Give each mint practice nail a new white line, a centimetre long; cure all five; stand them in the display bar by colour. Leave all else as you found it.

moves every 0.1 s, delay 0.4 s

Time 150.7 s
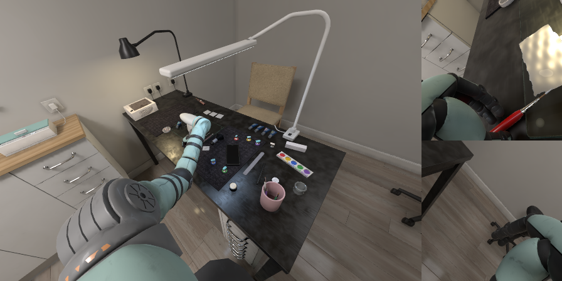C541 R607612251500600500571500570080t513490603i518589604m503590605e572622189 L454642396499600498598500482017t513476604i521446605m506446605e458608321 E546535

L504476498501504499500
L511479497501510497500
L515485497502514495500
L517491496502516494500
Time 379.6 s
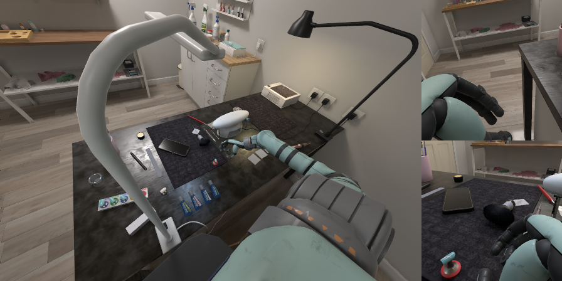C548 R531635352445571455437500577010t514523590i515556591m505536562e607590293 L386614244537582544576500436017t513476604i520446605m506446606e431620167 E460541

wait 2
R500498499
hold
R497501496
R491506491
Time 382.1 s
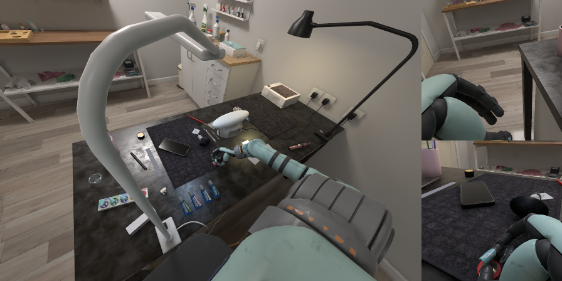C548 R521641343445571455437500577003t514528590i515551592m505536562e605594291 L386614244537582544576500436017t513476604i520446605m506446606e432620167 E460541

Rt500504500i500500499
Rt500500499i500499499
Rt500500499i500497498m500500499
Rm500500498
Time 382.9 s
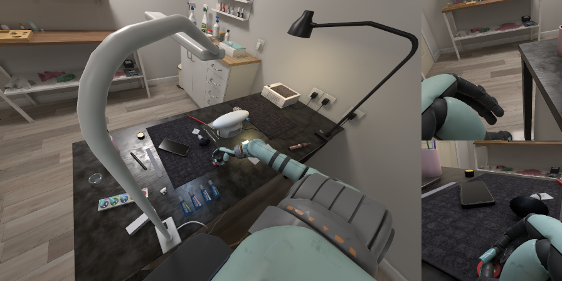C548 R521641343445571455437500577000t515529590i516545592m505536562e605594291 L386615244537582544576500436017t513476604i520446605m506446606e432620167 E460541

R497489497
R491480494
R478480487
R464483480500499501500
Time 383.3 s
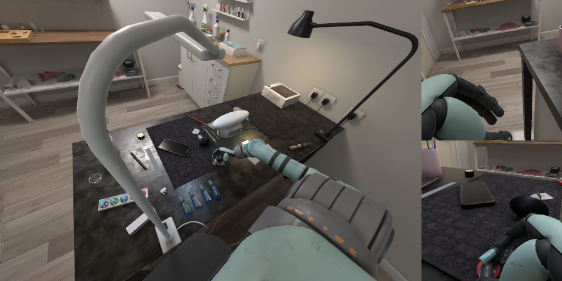C548 R521641343445571455437500577000t515529590i516545591m505536559e605594291 L386614244537582544576500436017t513476604i520446605m506446606e432620167 E460541

R457487477
R454492476500499500500e483512514
R452495475500499500500e476522510
R452497475e471528506
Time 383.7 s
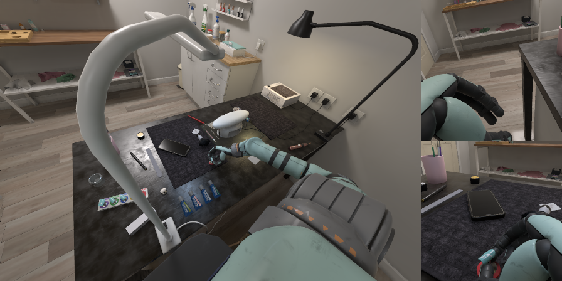C548 R513635339446571455437500577000t515529590i516545591m505536559e607591293 L386614244537582544576500436017t513476604i520446605m506446606e431620167 E460541

R453497475500499501500e466531502
R453498475e462532499
R453499475501499500500e458530498
R454501475501498500500e456528495
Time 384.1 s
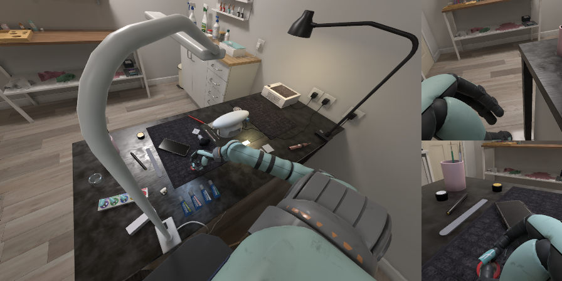C548 R493632328446571454435500576000t515529590i516545591m505536559e600596299 L386614244537582544576500436017t513476604i520446605m506446606e432620167 E460541

R458504477t500502499i500499500m500500499e459524493
R464507480
R474507485500500500500
R483505490
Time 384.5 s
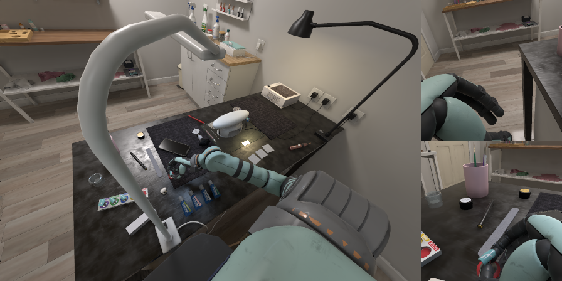C548 R472633318447571453434500575000t515529590i516545591m505536559e583610299 L386614244537582544577500436017t513476604i520446605m506446606e432620167 E460541

R492502495
hold
hold
hold
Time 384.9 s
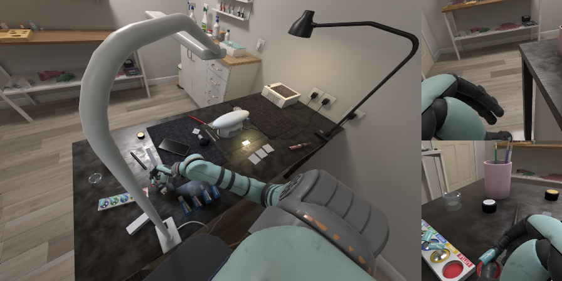C548 R457636310447571453433500574000t515529590i516545592m505536558e568618295 L386614244537582544576500436017t513476604i520446605m506446606e432620167 E460541

R501499500
R502499500
R502499500
hold
R501499500
hold
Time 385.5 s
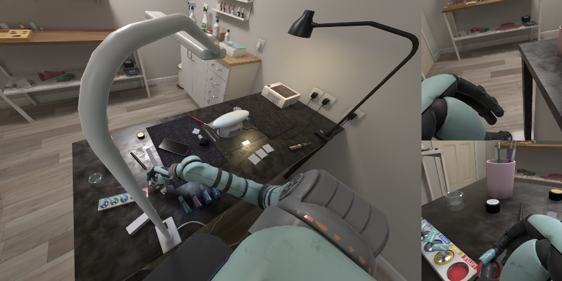C548 R456637309447571453433500574000t515529590i516545592m505536558e566619294 L386614244537582544576500436017t513476604i520446605m506446606e432620167 E460541

hold
R494499493504499495500
R488500486508499491500
R486500485509500490500
R487500486509500491500
R492502490507500493500
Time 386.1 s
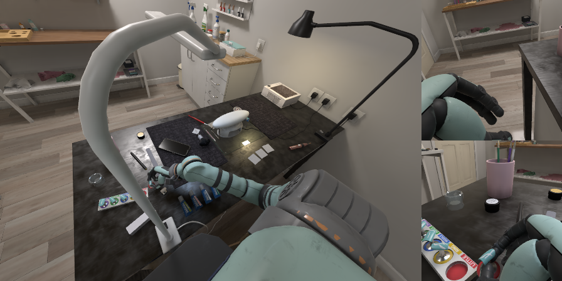C548 R456637309448572454433500574000t515529590i516545592m505536558e566619295 L386614244537582544576500436017t513476604i520446605m506446606e432620167 E460541

R496503495504500496500
R499503498502500498500
R500503499
R500502498
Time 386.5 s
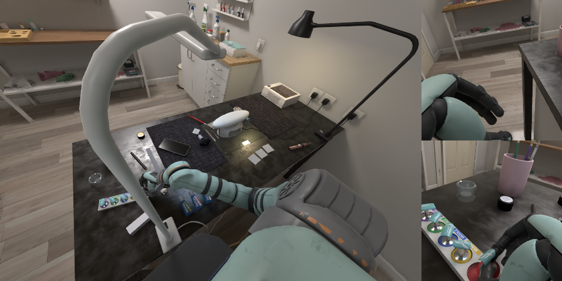C548 R451638304459584463433500574000t515529590i516545592m505536558e556622292 L386614244537582544577500436017t513476604i520446605m506446606e432620167 E460541

R499500497499500501500
R498499498498500502500
R499499498496500504500
R500500499493500508500
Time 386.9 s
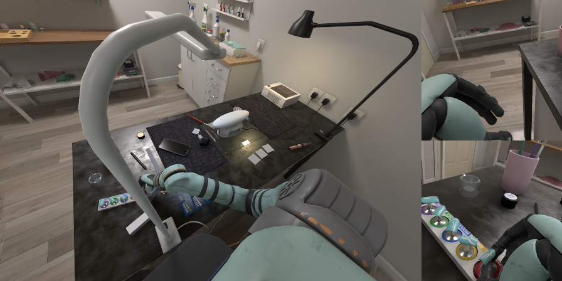C548 R450640303462586466433500574000t515529590i516545592m505536558e554622291 L386614244537582544576500436017t513476604i520446605m506446606e432620167 E460541

R502501500491500511500
R503502501491500510500i500497499
R503502502493500508500
hold
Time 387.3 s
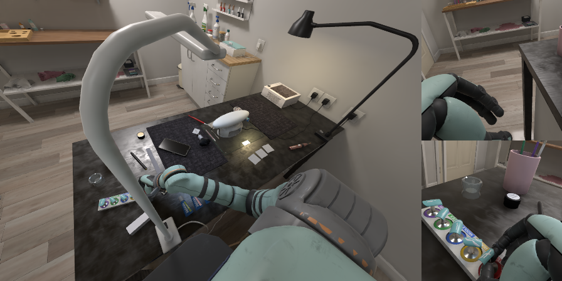C548 R449641302458582462433500574000t514529590i516545592m505536558e554622291 L386614244537582544576500436017t513476604i520446605m506446606e432620167 E460541

R502500501499500501500
hold
hold
Ri500498499
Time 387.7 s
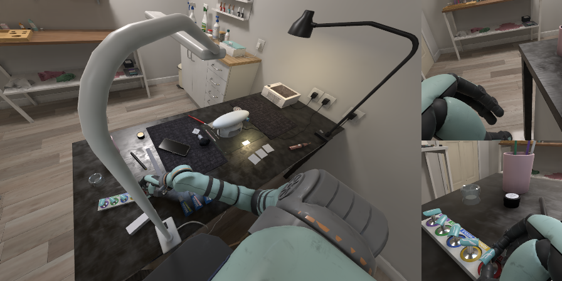C548 R449641302448571453433500574000t515529590i516545592m505536558e559622291 L386614244537582544576500436017t513476604i520446605m506446606e432620167 E460541

Rt500501500i500499500
Rt500499500i500501500
Rt500498500i500502500
Rt500498500i500502500
Rt500497500i500503500
Rt500494501i499508500m500500501
Rt499494500i498509499m500500502
Rt500497500i499506499m500500503
Rt500501500i500502500m500500503
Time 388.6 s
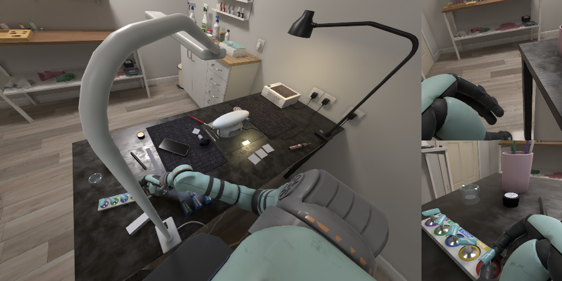C548 R449642302448571452433500574001t515528590i516546592m505536558e560621291 L386614244537582544576500436017t513476604i520446605m506446606e432620167 E460541

hold
hold
hold
R501497499
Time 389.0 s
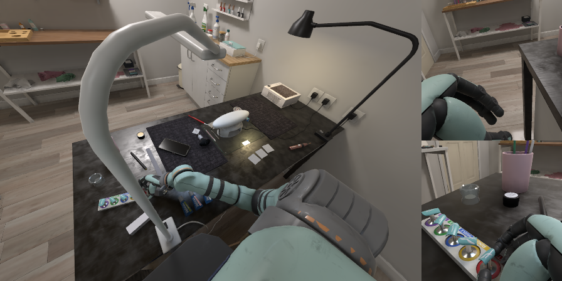C548 R449642302448571452433500574010t514522590i515555591m505536561e560621291 L386614244537582544576500436017t513476604i520446605m506446606e432620167 E460541

R501497500
R506498505
R512497510
R516493514
R518490515
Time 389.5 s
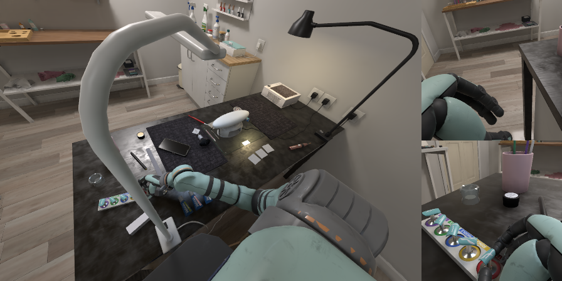C548 R449641302448571452433500574009t514524590i515555592m505536562e560621291 L386614244537582544576500436017t513476604i520446605m506446606e432620167 E460541

R517488513
R513489510
R507493506
hold
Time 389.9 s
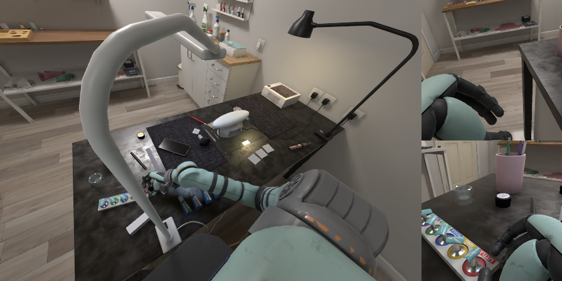C548 R453640306448571452433500574009t514524590i515555592m505536562e564620294 L386614244537582544576500436017t513476604i520446605m506446606e432620167 E460541

hold
hold
hold
hold
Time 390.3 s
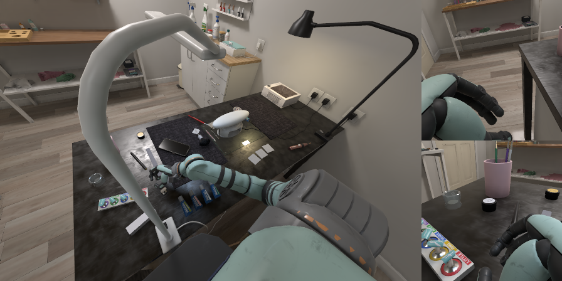C548 R459636311448571452433500574009t514524590i515555592m505536562e569616298 L386614244537582544576500436017t513476604i520446605m506446606e432620167 E460541

R500498499
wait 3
R509490506t499494501i499505500
R517480513t499489500i499511499
R523474519t499491500i499510500
R525471522t499494500i499506500
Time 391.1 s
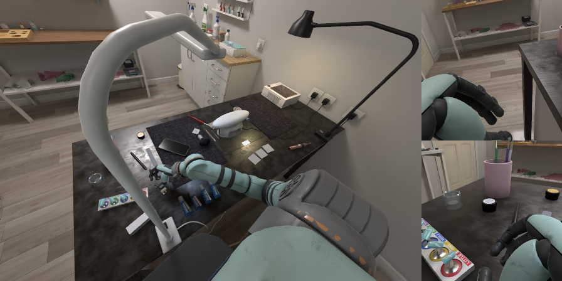C548 R459636311448571452433500574009t514524590i515555592m505536562e569616298 L386614244537582544576500436017t513476604i520446605m506446606e432620167 E460541

R521474519
R515481513t500499500
R508489506
R503496502
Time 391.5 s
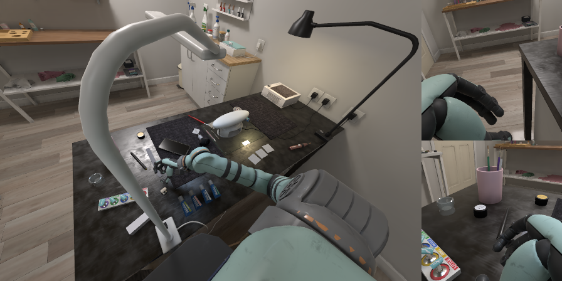C548 R465629316448571453433500574022t514515591i514564591m505536562e575611303 L386614244537582544576500436017t513476604i520446605m506446606e432620167 E460541

hold
hold
hold
hold
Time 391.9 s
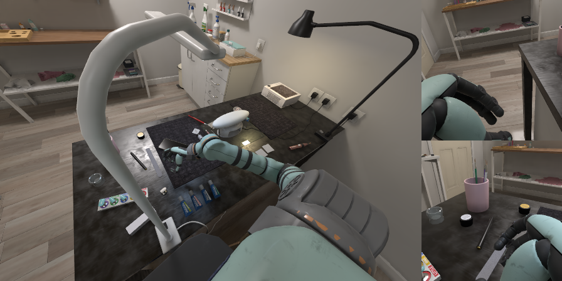C548 R471621322448571452433500574025t513513591i513566592m505536562e581604309 L386614244537582544576500436017t513476604i520446605m506446606e432620167 E460541

hold
hold
hold
hold
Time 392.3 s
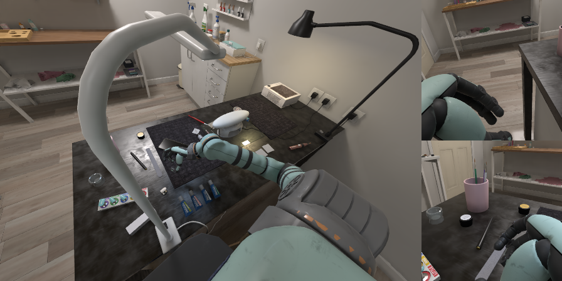C548 R472621323448571452433500574025t513513591i513566592m505536562e581604309 L386614244537582544576500436017t513476604i520446605m506446606e432620167 E460541

hold
R501498499
hold
hold
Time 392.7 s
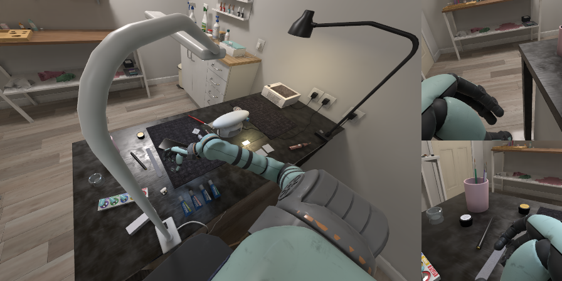C548 R472621323448571452433500574025t513513591i513566592m505536562e581604309 L386614244537582544576500436017t513476604i520446605m506446606e432620167 E460541

done
